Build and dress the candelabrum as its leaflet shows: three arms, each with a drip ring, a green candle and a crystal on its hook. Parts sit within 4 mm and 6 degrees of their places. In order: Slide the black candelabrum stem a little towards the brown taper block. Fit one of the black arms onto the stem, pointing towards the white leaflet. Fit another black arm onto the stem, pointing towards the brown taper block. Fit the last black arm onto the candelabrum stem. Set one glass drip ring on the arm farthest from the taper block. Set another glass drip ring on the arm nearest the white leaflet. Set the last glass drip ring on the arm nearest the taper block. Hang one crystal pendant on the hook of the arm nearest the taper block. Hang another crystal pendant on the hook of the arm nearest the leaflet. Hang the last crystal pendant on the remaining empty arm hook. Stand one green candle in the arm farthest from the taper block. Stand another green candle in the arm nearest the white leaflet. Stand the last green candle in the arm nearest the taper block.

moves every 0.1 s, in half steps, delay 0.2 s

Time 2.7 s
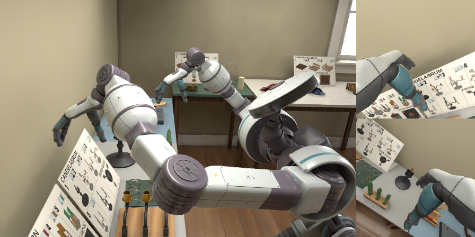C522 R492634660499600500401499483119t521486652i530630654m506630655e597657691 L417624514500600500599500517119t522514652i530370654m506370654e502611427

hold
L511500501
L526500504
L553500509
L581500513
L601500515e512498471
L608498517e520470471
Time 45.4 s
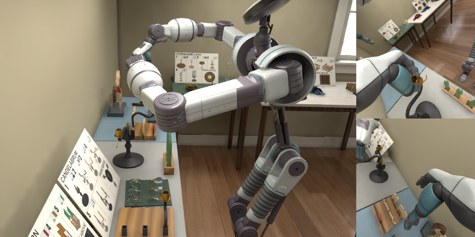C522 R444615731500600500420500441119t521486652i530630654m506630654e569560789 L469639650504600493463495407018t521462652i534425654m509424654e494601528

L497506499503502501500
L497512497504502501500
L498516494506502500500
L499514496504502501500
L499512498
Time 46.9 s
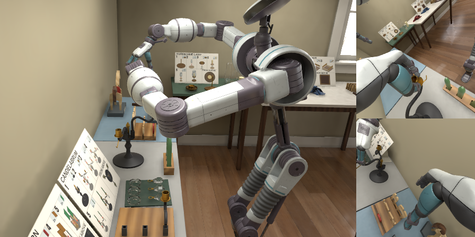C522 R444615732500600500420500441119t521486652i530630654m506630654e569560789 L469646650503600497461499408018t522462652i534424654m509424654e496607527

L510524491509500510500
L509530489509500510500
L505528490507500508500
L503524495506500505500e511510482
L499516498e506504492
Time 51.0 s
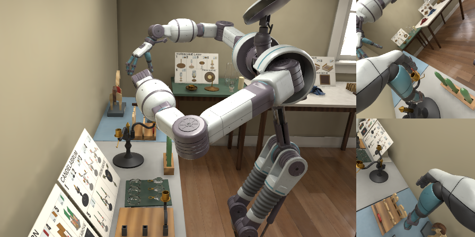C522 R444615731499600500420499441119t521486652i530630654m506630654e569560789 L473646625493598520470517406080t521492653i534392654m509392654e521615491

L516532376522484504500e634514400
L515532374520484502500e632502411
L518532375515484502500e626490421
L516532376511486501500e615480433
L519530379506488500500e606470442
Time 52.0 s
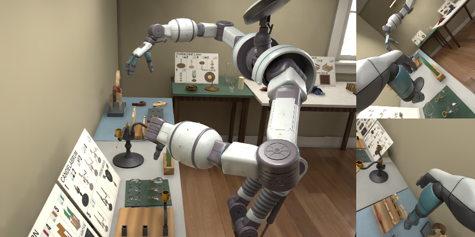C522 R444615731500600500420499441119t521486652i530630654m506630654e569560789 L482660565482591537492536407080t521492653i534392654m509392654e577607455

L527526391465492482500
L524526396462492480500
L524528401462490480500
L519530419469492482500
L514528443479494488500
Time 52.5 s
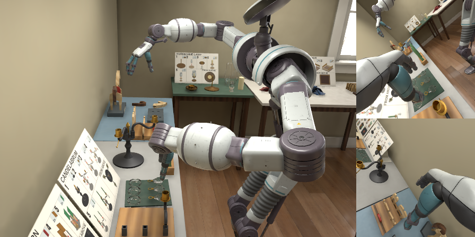C522 R444615731500600500420500441119t521486652i530630654m506630654e569560789 L489667536493599511502511401080t521492653i534392654m509392654e586597451

L506522471489496493500
hold
hold
L499500503498500501500
L501500502
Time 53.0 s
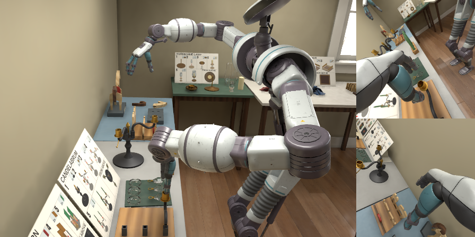C522 R444615731500600500420500441119t521486652i530630654m506630654e569560789 L492672525500600498507498400080t521492653i534392654m509392654e587596450

hold
L500500500t500497500i500502500m500502500
L498508501t500494500i500506500m500505500
L498518501500502500500t500491500i500509500m500508500
L496534499t500489500i500510500m500510500
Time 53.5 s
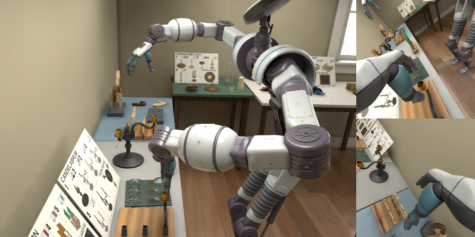C522 R444615731500600500420500441119t521486652i530630654m506630654e569560789 L492672525500600498507498400075t521490653i534394654m509394654e587596450

L496546499502502499500t500490500i500511500m500511500e487516506
L497550499t500490500i500511500m500511500e489514505
L499544498t500491500i500511500m500511500
L500534500t500491500i500511500m500511500
L500522500t500490500i500511500m500511500
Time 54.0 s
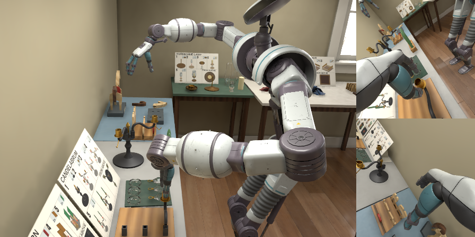C522 R444615731500600500420500441119t521486652i530630654m506630654e569560789 L491681525500600498506498400046t521476653i534410654m509409654e585600451

L500510500t500490500i500510500m500511500
Lt500490500i500505500m500505500
Lt500501500i500501500m501500500
Lt501490497i499505498m500504498
Lt502479492i498511496m499510495
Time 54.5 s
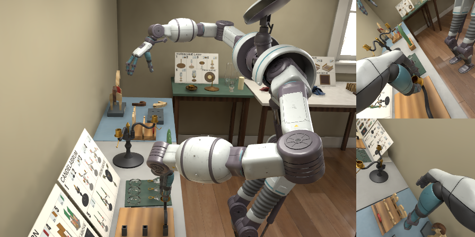C522 R444615731500600500420500441119t521486652i530630654m506630654e569560789 L491685525500600498506498400023t521465654i534422655m509422655e585601452

Lt503475491i498513496m499512495
hold
L501498502497500499500t504472490i498514495m500512495
Lt504470489i497516494m499514494
L499498504494500500500
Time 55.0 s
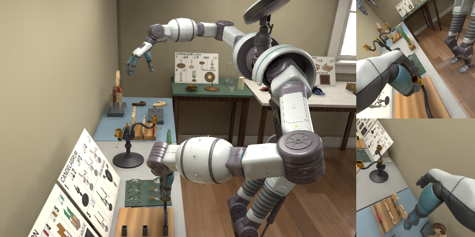C522 R444615731500600500420500441119t521486652i530630654m506630654e569560789 L491686524500600498506498400019t521463652i534423654m509424654e584601452

L499494504492500500500t504469489i497516495
L500488506490500501500
L499482504492500500500
L499472504
L501462502497500499500
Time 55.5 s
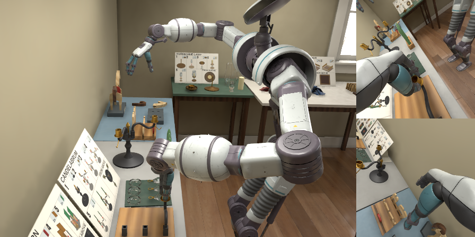C522 R444615731500600500420500441119t521486652i530630654m506630654e569560789 L491684525500600492505492400018t521463653i534424654m508425653e583601452

L500452500
L499446498
L493442511499498498500
L483440533499494498500
L468442558499490496500
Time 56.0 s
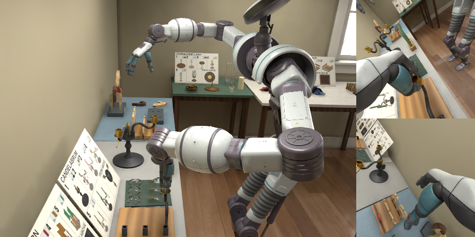C522 R444615731500600500420500441119t521486652i530630654m506630654e569560789 L491672526501600491506491401018t521462653i534424655m508425653e584598451

L453450579497486497500e431522521
L445458592496484495500e413530529
L443460599496484495500e408532535
L441460602499484496500e401534545
L441458602499484496500e402526549
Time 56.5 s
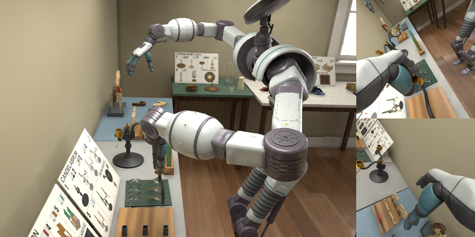C522 R444616731500600500420500441119t521486652i530630654m506630654e569560789 L480661545506599490517489402018t521462653i534424655m508425653e566604457

L441462602499484496500e399522554
L441464602499484496500e399518560
L440464604499484496500i497517494m500512495e401514566
L438462605499484496500e402508570
L438462605499484498500e403502574
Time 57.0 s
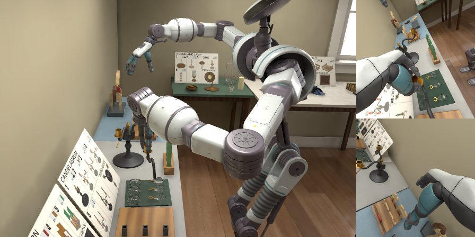C522 R444615731500600500420500441119t521486652i530630654m506630654e569560789 L466652568511599490529487405018t521462653i534424655m508425653e541609471

L440464604499484498500e408500576
L438464603499482498500e415496578
L438462603502482499500e421492583
L437466601502484499500e425490584
L435466602503484501500e430488584
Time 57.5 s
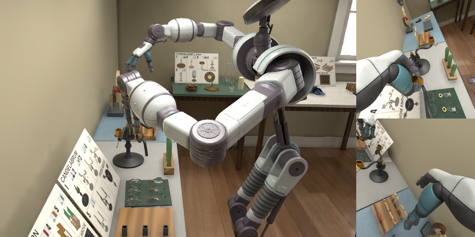C522 R444615731500600500420500441119t521486652i530630654m506630654e569560789 L451643594516598492542486410017t521462653i535424654m508425654e518609491

L435468602504484501500e434488585
L435468602505484503500e441486585
L435470600506484505500e447484585
L432470598506484506500
L432470598507484508500
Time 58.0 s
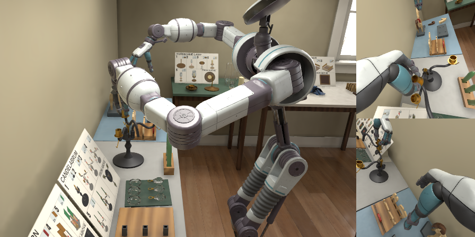C522 R444615731500600500420500441119t521486652i530630654m506630654e569560789 L433634622517599498555489417017t521462653i535424654m508425654e502605513

L431474597507482510500
L431480597508482512500
L433492594508480512500e473490582
L446514584508480512500e481502567
L464540561508478512500i496518493e493522540
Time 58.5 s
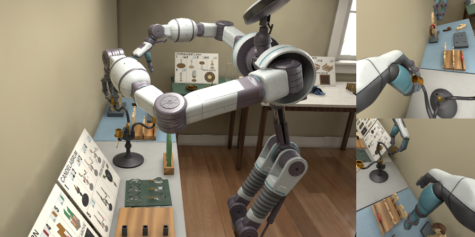C522 R444615731500600500420500441119t521486652i530630654m506630654e569560789 L415628647510599506568497426017t521462653i535424654m508425654e492602535

L485560534507480508500e506538513
L500552508504486507500
L508532493
hold
hold
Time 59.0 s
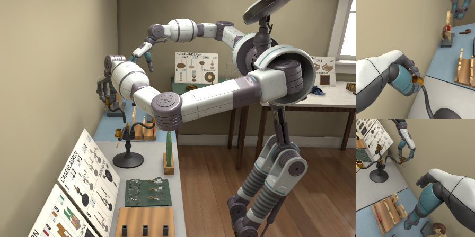C522 R444615732500600500420500441119t521486652i530630654m506630654e569560789 L411638656503599511577505436017t521462653i534424654m508425654e492608540

hold
L500500500499500498500
L499500498
hold
hold
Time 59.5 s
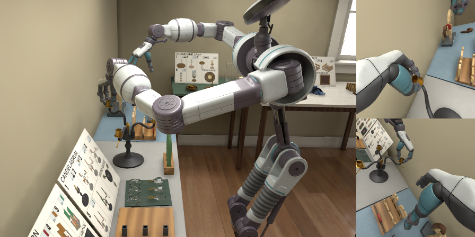C522 R444615732500600500420500441119t521486652i530630654m506630654e569560789 L411639656503599511577505436017t521462653i534424654m508425654e492608539

hold
hold
L502500499
hold
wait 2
L501504496503500503500
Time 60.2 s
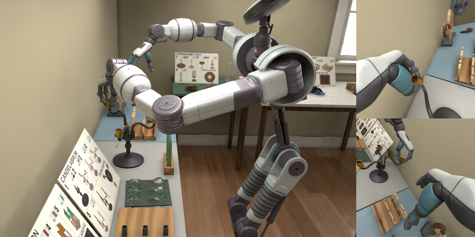C522 R444615731500600500420500441119t521486652i530630654m506630654e569560789 L411639655503599511577505436017t521462653i534424654m508425654e493608539

L500508494506502505500
L500514494506502505500
L499510496
L502510499m500511496
L502510499
L501510502
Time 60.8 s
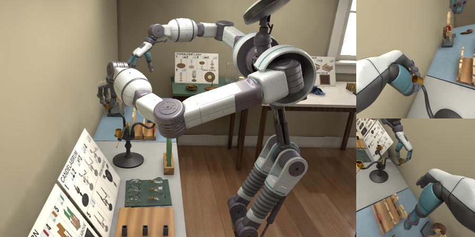C522 R444615731500600500420500441119t521486652i530630654m506630654e569560789 L411642654500599514576509436017t521462653i534424654m508425654e494612536

L500510500
L499506498
L497504497
L497502497
L497504499
